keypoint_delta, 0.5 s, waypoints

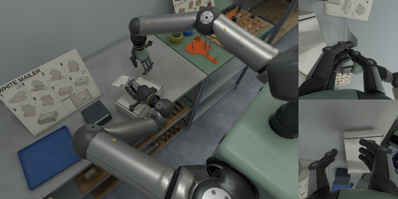R -57 794 743, 1 100 -1, 82 -1 -57, 55, tips 0 -37 145, 23 36 147, 0 36 146, -23 36 146. L -97 725 564, -62 30 72, -24 -95 19, 0, tips 0 7 144, 23 1 145, 0 -7 147, -23 2 145. Base. Camera 961, -1 83 56, 100 2 0

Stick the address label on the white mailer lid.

R486499519504500498496501503t500500500i500498500m500499500r500499500 L574577561491508489496516486t500496499i500500500m500510496r500500500 B500500500
